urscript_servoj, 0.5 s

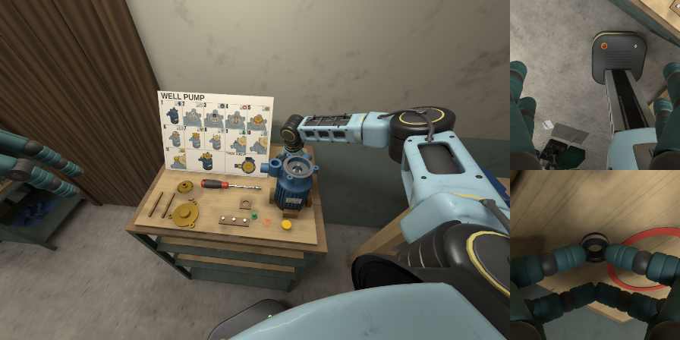R joints 88 54 -113 81 81 -68 16, 526 -383 826, 5 -19 -98, 96 27 -1, 12, tips 19 -14 108, 19 15 109, -19 6 108, -19 -5 107. L joints 152 49 -116 110 -47 100 -35, 362 196 1205, 0 0 -100, 0 -100 0, 112, tips 19 66 131, 19 -66 131, -19 -66 131, -19 66 131. Torso joints 697. Base. Head -24 49. Camera 125 -32 1395, 60 -27 -75, -41 -91 0
servoj([1.5343, 0.9351, -1.9709, 1.4100, 1.4136, -1.1938, 0.2781]) # right
rq_move(227) # right
set_thumb([0.019, -0.014, 0.108]) # right
set_index([0.019, 0.015, 0.109]) # right
set_middle([-0.019, 0.006, 0.108]) # right
set_ring([-0.019, -0.005, 0.107]) # right
servoj([2.6578, 0.8618, -2.0322, 1.9211, -0.8128, 1.7436, -0.6065]) # left
rq_move(0) # left
set_thumb([0.019, 0.066, 0.131]) # left
set_index([0.019, -0.066, 0.131]) # left
set_middle([-0.019, -0.066, 0.131]) # left
set_ring([-0.019, 0.066, 0.131]) # left
set_torso([0.697])
set_base([0.000, 0.000, 0.0000])
set_head([-0.4212, 0.8498])

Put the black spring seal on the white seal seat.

servoj([1.7220, 0.9258, -1.8972, 1.3703, 1.5172, -1.4606, 0.3891]) # right
rq_move(255) # right
set_thumb([0.019, -0.006, 0.103]) # right
set_index([0.019, 0.002, 0.100]) # right
set_middle([-0.019, -0.004, 0.100]) # right
set_ring([-0.019, 0.005, 0.099]) # right
servoj([2.6573, 0.8648, -2.0335, 1.9272, -0.8148, 1.7401, -0.6046]) # left
set_torso([0.699])
set_base([0.000, 0.000, -0.0001])
